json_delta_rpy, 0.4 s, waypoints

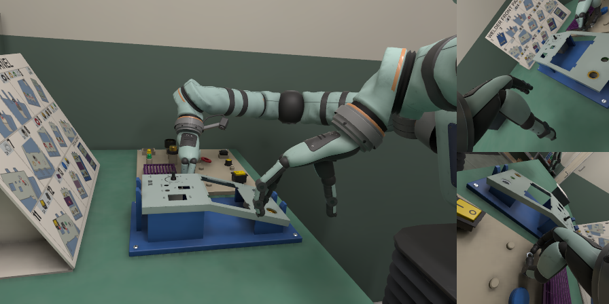R 635 -239 2, 0 0 -100, 16 99 0, 3, tips 15 27 91, 15 49 92, 5 36 55. L 504 56 97, 4 0 -100, -100 7 -4, 81, tips 13 10 103, 17 -88 105, 3 -88 105. Base. Camera 661 447 294, -15 -94 -29, -99 13 7

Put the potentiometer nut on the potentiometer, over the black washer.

{"right": {"position": {"x": 11.8, "y": 37.3, "z": 41.8}, "rotation": {"roll": -0.2, "pitch": 0.2, "yaw": -0.8}, "grip": 0.00, "thumb": {"thumb_x": 0.0, "thumb_y": 7.0, "thumb_z": -3.0}, "index": {"index_x": 1.0, "index_y": -5.6, "index_z": -2.6}, "middle": {"middle_x": 0.0, "middle_y": 1.0, "middle_z": -2.0}}, "left": {"position": {"x": -0.2, "y": 0.0, "z": 0.1}, "rotation": {"roll": -0.1, "pitch": 0.0, "yaw": 0.0}, "thumb": {"thumb_x": -0.2, "thumb_y": 0.8, "thumb_z": -0.1}, "index": {"index_x": 0.1, "index_y": 0.0, "index_z": 0.1}, "middle": {"middle_x": 0.1, "middle_y": -0.1, "middle_z": -0.1}}}
